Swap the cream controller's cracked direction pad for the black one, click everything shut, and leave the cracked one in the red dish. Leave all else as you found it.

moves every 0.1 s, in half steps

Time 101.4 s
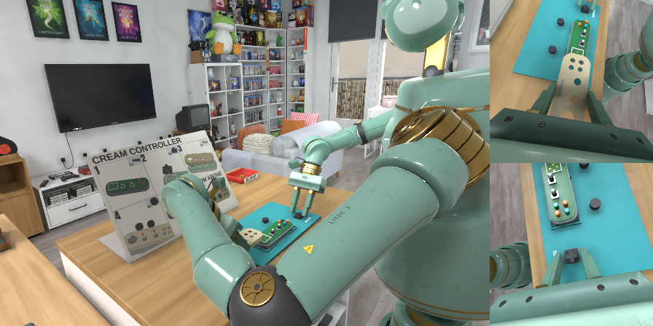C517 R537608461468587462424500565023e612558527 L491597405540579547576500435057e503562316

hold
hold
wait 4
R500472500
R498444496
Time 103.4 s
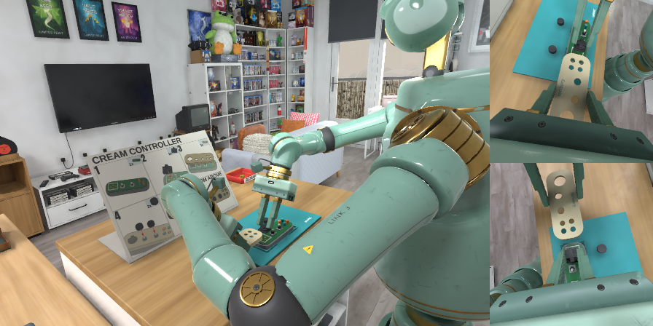C517 R507599425469587462422500563022e569559502 L490597405540579547576500435057e503562316

R497520497
hold
R502500501
hold
hold
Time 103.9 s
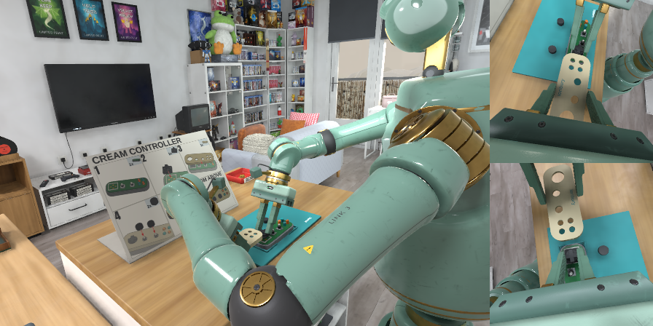C517 R507602425469587461422500563022e570560502 L490597405540579547576500435057e503562316

hold
hold
R502504501506500499500
R500510503512500502500
R499512502
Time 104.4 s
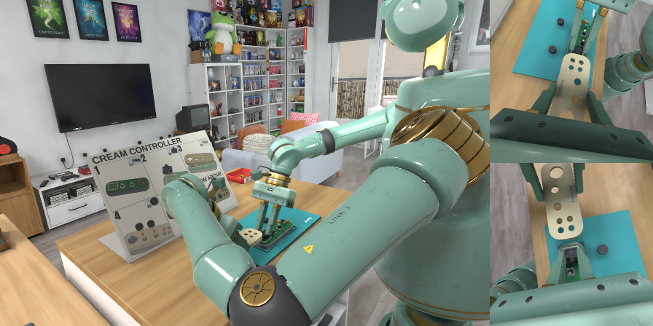C517 R507603425468588466422496563022e569559501 L490597405540579547576500435057e503562316

R500510500504500501500
hold
hold
R501502498
R501500496
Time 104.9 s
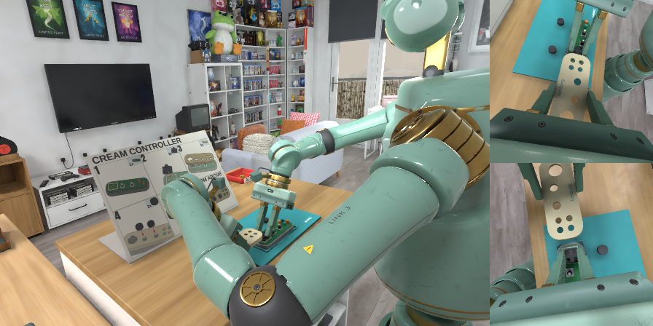C517 R507604425468589466422496563022e568559501 L490597405540579547576500435057e503562316

R502500494
R502500494
R504500498497500500500
R502502501493500499500
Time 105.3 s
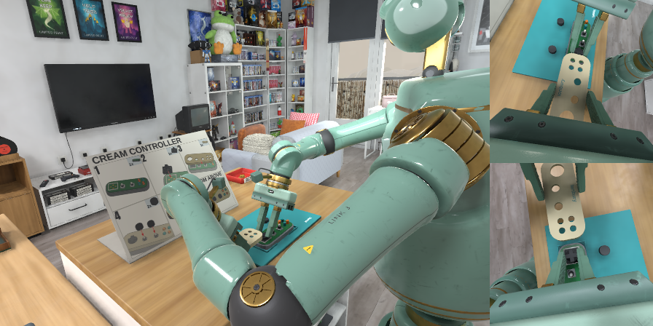C517 R507604424468588465422497563022e568560500 L490597405540579547576500435057e503562316

R500502503491500498500
R500502503493500499500
R500500503494500501500
hold
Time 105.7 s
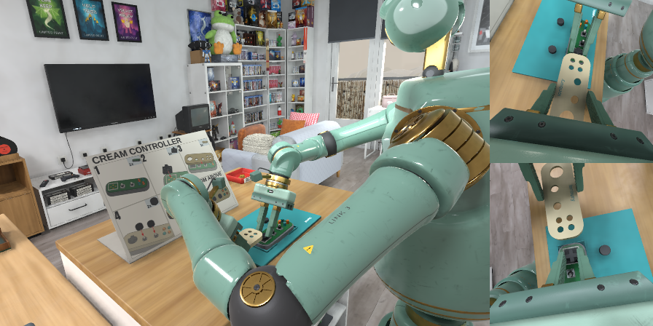C517 R507604425469586461422500563022e570562502 L490597405540579547576500435057e503562316

R500500500
hold
hold
R500500500500500500514
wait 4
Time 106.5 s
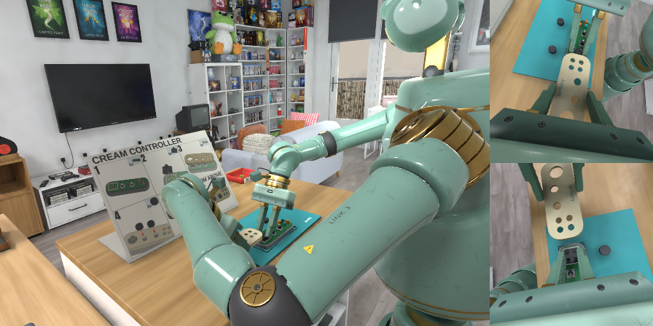C517 R507604425469586461422501563022e570562502 L491597405540579547576500435057e503562316

hold
hold
hold
R503486500
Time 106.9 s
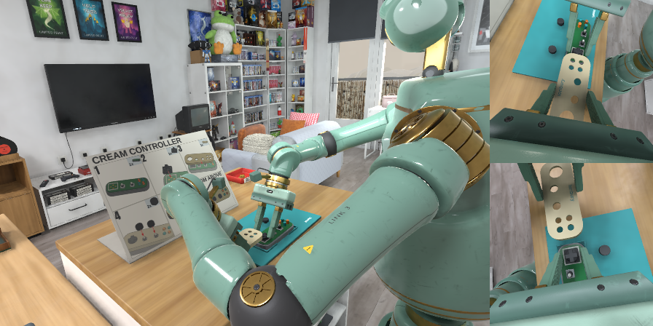C517 R507604425469586461422500563036e570562502 L490597405540579547576500435057e503562316

R503464500
R508450506499500502492
R518452515497502503500
R534466531493502505474 L509498510
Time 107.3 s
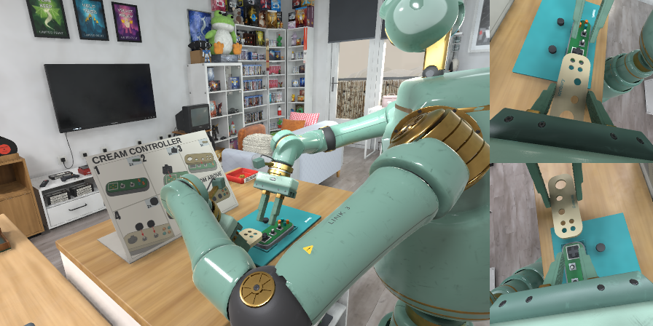C517 R509595427467585460423500563014e571558505 L490597405540579547576500435057e503562316

R550484549490502509500 L525500529
R556496554487504510490 L543500549
R550500547488504508500 L553500562
R534500528492502506500 L559500567
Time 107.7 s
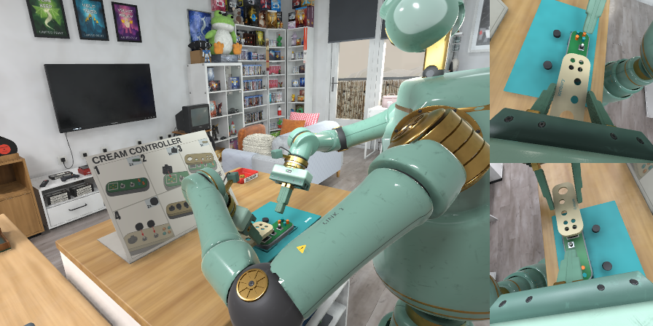C517 R520594437460579454424500565000e586561516 L500597416540579547576500435057e502565322

R517502511 L559500570
L557500569e497530557
L557500566e501530558
L550504555
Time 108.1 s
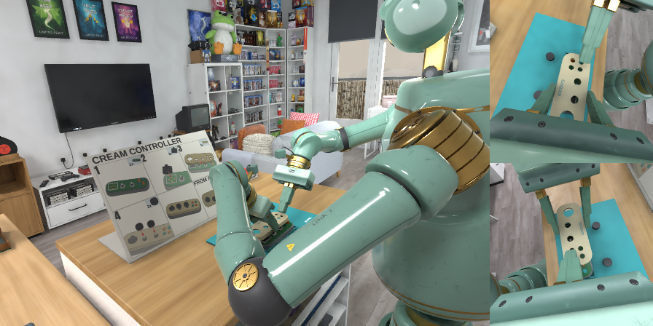C517 R521594438460579453424500565000e590562518 L512598430540579547576500435057e502571333

R500498500 L535508539
L521510522
hold
L502500501
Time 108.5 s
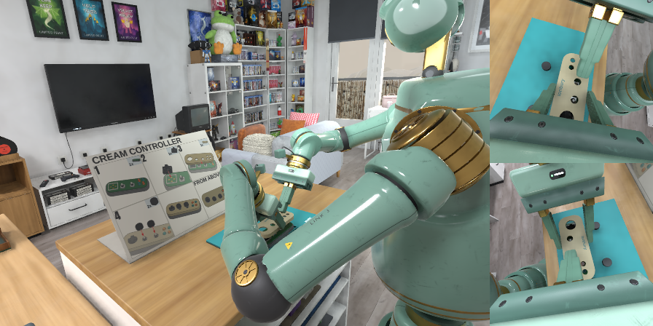C517 R521594438460579453424500565000e590562518 L515599434540579547576500435057e502574339

hold
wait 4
L501508498
L501516498499500502500
L501520498
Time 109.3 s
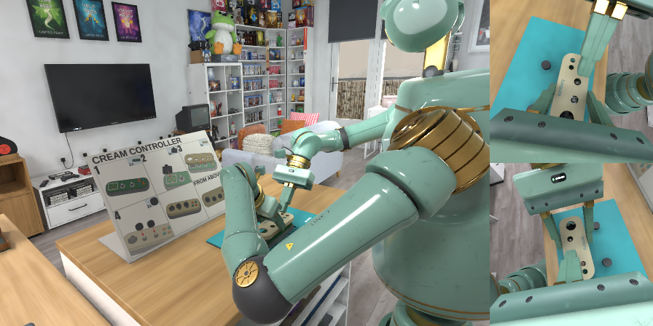C517 R521594438460579453424500565000e590562518 L515601434540579547576500435057e503574338

R498502499 L501516498
R491512492 L503512500
R485524487 L502508501
R486528488 L499504502
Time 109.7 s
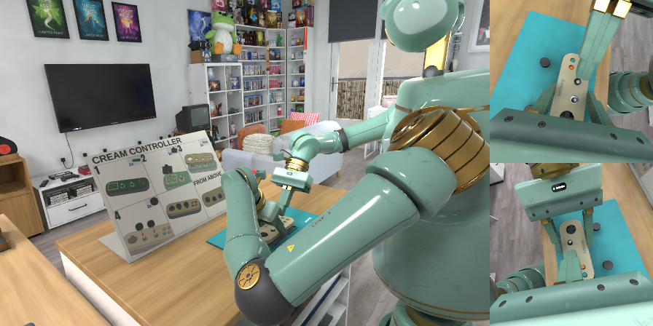C517 R519597437460579453424500565000e588563516 L515604434540579547576500435057e503575338

R492526494 L497502497
R500524497 L501500496
R500520497
R500512497 L504500498
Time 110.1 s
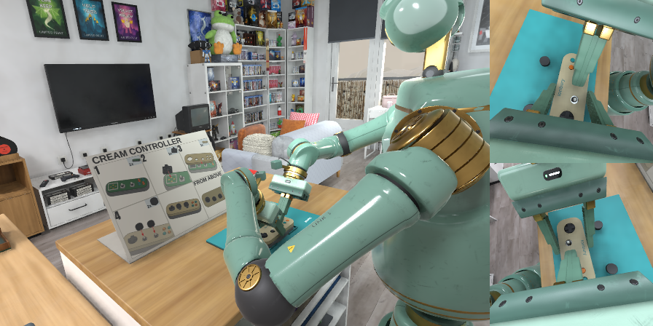C517 R518601436460579453424500565000e588566515 L515604434539579547576500436057e504575338

L504500501
hold
L502502501
L502506501
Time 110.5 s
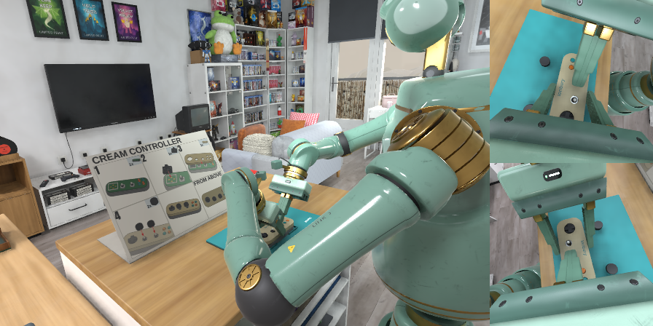C517 R518601436460579453424500565000e589566515 L515604434539579547577500436057e504575338

L502512501
L503516503
L505520504
hold
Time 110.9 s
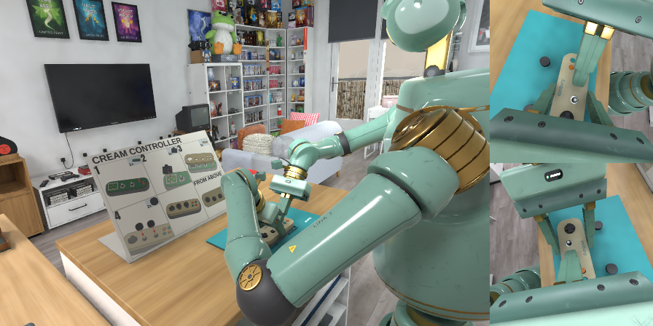C517 R518601436459579453424499565000e589566515 L515604434540579547576500435057e504575338

hold
L504508501
L501498498
L501494498
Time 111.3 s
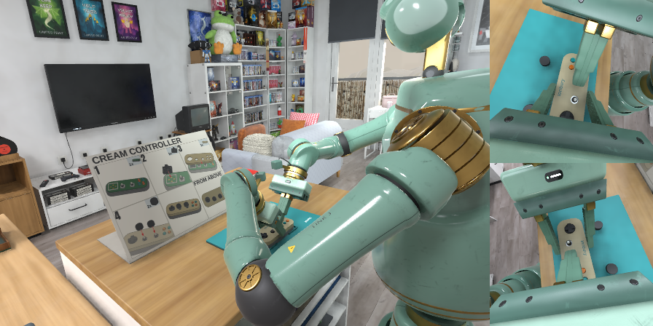C517 R518601436460578453424500565000e589566515 L515605434540579547576500435057e504575338

hold
hold
L502496501500502500515
L502498501
hold
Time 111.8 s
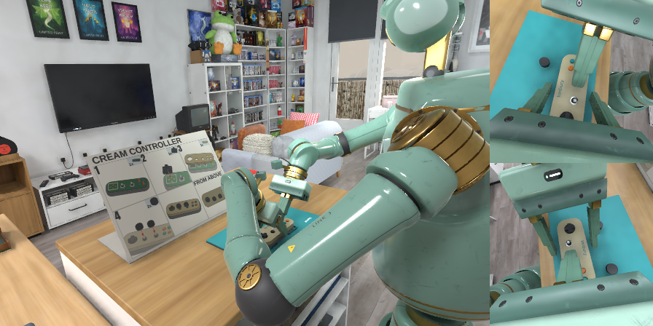C517 R518601436459578453424500565000e589566515 L516604434540579547576500435072e504575338

R498506499 L498498499
R499492502 L498476499
R497478510500500500514 L494456501500500500483
R487478534 L468460504
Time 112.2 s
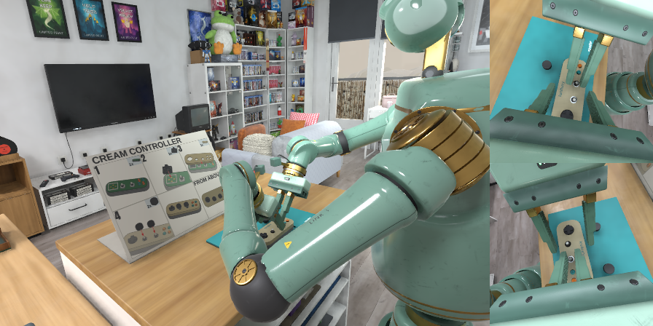C517 R517599437460578453424500565014e588565515 L514599434540579547576500435055e502573338

R480492556500500500514 L442478507500500500476
R471504569 L423494509e487484518
R470508571500500500504 L421506510500500500495
R476518553 L440520507
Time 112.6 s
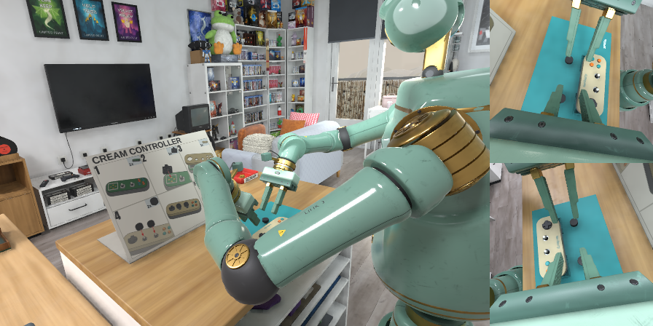C517 R512600451460579453424500565032e592562519 L499598436540579546576500435032e499569342

R487526531 L466528503
R495520512 L486520501502500501500
hold
R502500501
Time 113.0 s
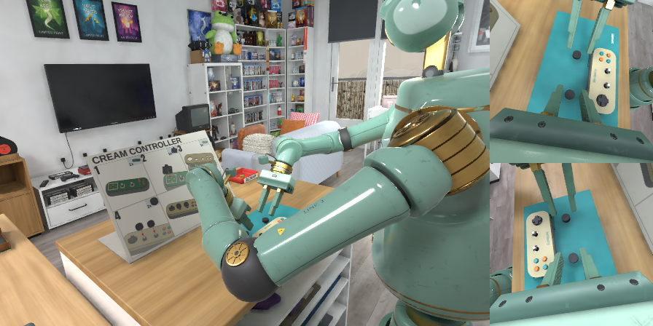C517 R510603454460579453424500565032e593563519 L496602436540579547576500435032e499569343

hold
hold
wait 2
R500510500 L501512498
R500522500 L500524497
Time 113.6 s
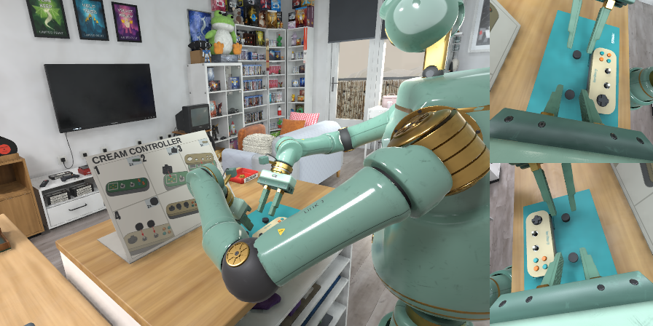C517 R511604454460579453424500565032e593563519 L496603436540579547576500435032e499569343

R500526500 L500526500
R500520500 L500520500
R501512498 L501512498
L501504498
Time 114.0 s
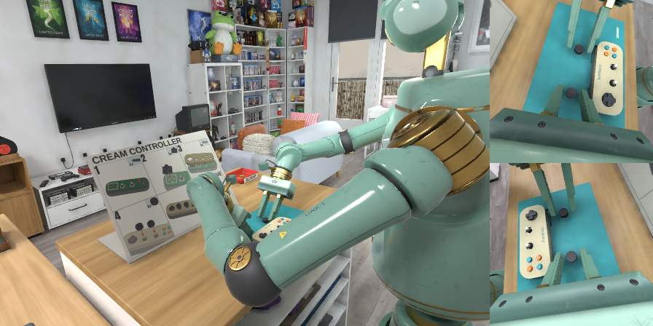C517 R510608454460579453424500565032e594565518 L496607436540579547576500435032e500571343

hold
R500498500500500500468 L500498500500500500468
hold
hold
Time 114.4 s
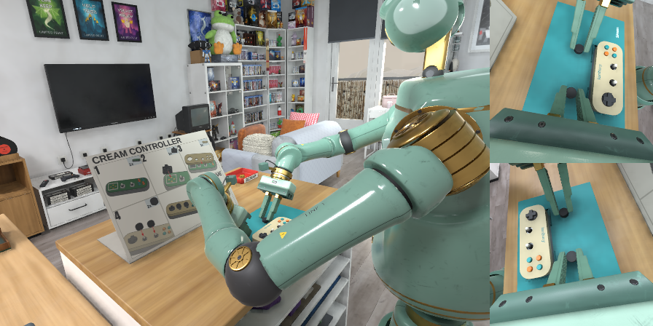C517 R510608454460579453424500565019e594565518 L496607436540579547576500435019e500571343

hold
hold
hold
R501468498 L503468500
R505440494 L507440498
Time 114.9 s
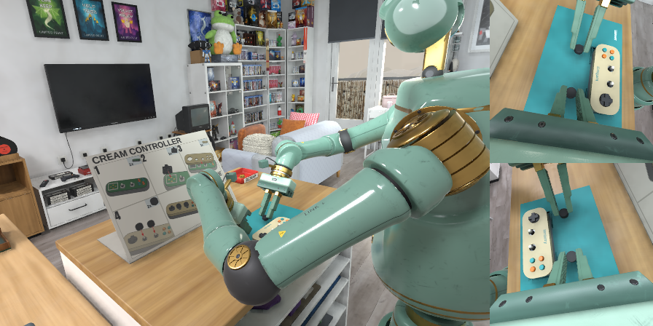C517 R510604454460579453424500565018e594564518 L496603436540579547576501435018e500570343

R513444475 L525442492
R523466454 L548466486
R529486441 L562486482
R530498439500498500500 L563498480e516520474
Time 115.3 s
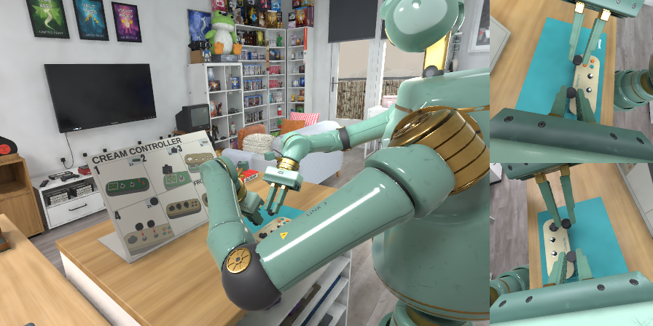C517 R515598444460579453424500565018e591562518 L506597433539579547576501435018e499569339

R529504441 L562502482e518522478
R522502448 L555504484
R516502469 L535502490
R507500488 L514500496
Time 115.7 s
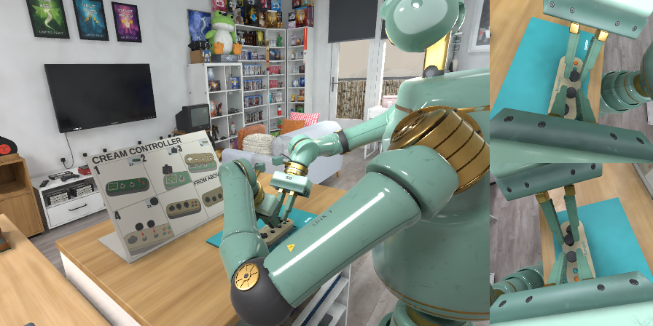C517 R519599436460579453424500565018e588564515 L515597430540579547576501435018e502572335

hold
hold
hold
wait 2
R500504500 L500504500
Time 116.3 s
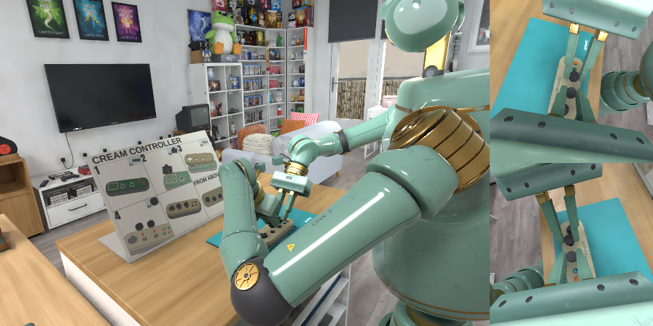C517 R519599436460579453424500565018e588564515 L515597430540579547576500435018e502572335

R500508500 L501508498
R501510498 L503510500
R501512498 L502512501
R500514500 L502516501
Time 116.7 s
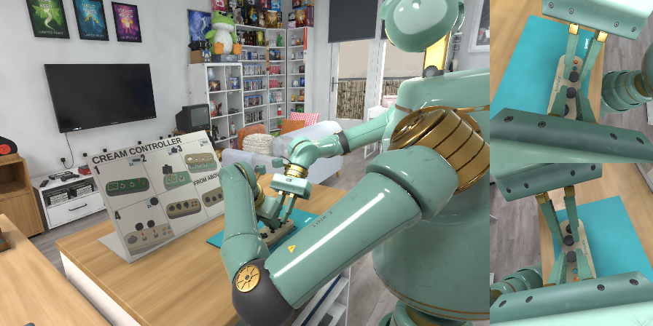C517 R519601436460579453424500565019e589565515 L515599430540579547576500435018e503573335

R498516499 L503516503
R498516499 L503516503
L503512503
L502504501
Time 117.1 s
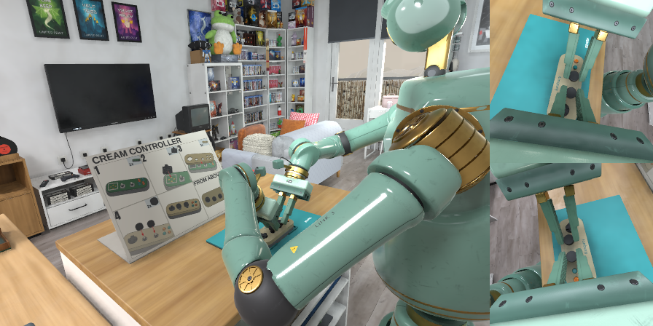C517 R519601436459578453424500565019e589566515 L515600430540578548576501435018e503573335

L500498500
L500496500
hold
hold
L502502501
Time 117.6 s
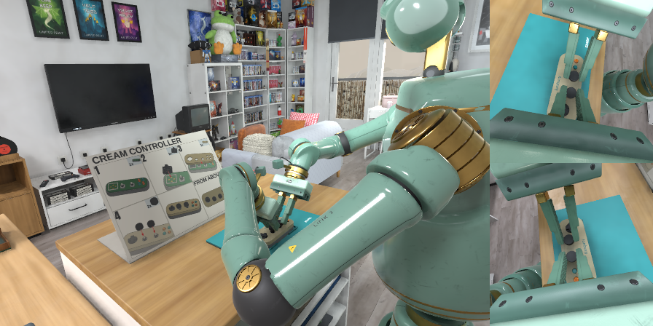C517 R519601436460578452424500564019e589566515 L515600430540579547576501435018e503573335

L502506501
R498506499 L503508503
R500498500
R500496500
